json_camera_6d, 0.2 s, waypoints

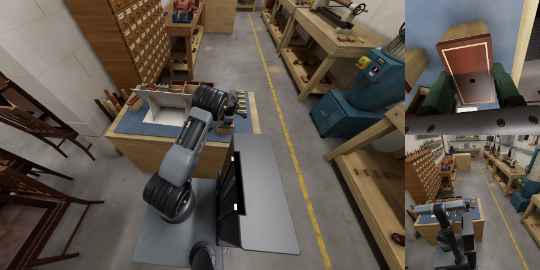R 157 -77 896, 0 58 81, -3 81 -58, 56. Base. Head -86 54. Camera 1549, 0 -58 -81
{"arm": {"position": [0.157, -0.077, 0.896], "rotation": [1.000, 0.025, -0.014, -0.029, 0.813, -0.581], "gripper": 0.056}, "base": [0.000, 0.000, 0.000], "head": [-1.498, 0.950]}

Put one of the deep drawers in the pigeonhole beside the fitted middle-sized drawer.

{"arm": {"position": [0.153, -0.084, 0.883], "rotation": [1.000, 0.018, -0.009, -0.020, 0.814, -0.581], "gripper": 0.046}, "base": [0.000, 0.000, 0.000], "head": [-1.498, 0.950]}
